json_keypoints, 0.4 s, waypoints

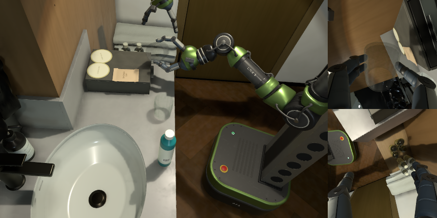R 681 -34 125, 0 0 -100, 100 0 0, 126, tips 0 -75 146, 12 74 147, -12 74 147. L 603 178 165, 98 19 1, -9 50 -86, 58, tips 0 36 144, 12 -39 147, -12 -40 146. Camera 371 851 764, 16 -58 -80, -93 -37 8
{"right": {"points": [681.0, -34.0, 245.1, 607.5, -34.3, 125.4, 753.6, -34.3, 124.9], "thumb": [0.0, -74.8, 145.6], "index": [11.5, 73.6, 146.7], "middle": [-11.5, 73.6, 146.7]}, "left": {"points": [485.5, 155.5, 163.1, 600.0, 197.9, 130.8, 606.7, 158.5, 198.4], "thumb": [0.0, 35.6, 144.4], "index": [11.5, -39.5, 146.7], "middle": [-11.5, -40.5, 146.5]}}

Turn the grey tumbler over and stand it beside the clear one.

{"right": {"points": [680.9, -34.0, 245.1, 607.4, -34.3, 125.4, 753.5, -34.3, 124.9]}, "left": {"points": [447.3, 151.3, 102.2, 560.1, 202.9, 108.2, 568.4, 142.9, 128.4], "thumb": [0.0, 1.1, 132.0], "index": [11.5, -9.4, 139.8], "middle": [-11.5, -10.0, 139.5]}}
